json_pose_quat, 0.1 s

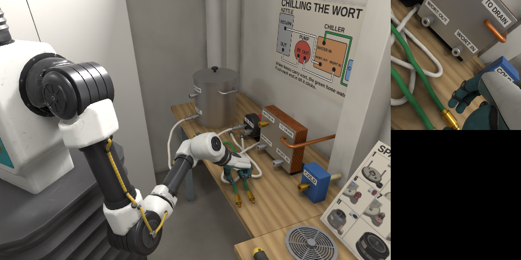R 398 -363 82, 4 -7 -100, 82 -56 8, 28, tips 15 25 124, 23 68 125, 6 68 125, -10 40 66, -22 39 60. Base. Camera -308 -612 726, 75 43 -51, 47 -88 -5
{"arm": {"position": [0.398, -0.363, 0.082], "rotation": [0.043, 0.884, 0.466, 0.002], "gripper": 0.028, "thumb": [0.015, 0.025, 0.124], "index": [0.023, 0.068, 0.125], "middle": [0.006, 0.068, 0.125], "ring": [-0.010, 0.040, 0.066], "little": [-0.022, 0.039, 0.060]}, "base": [0.000, 0.000, 0.000]}

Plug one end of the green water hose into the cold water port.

{"arm": {"position": [0.384, -0.370, 0.078], "rotation": [0.057, 0.914, 0.400, -0.036], "ring": [-0.010, 0.040, 0.065], "little": [-0.021, 0.040, 0.059]}}
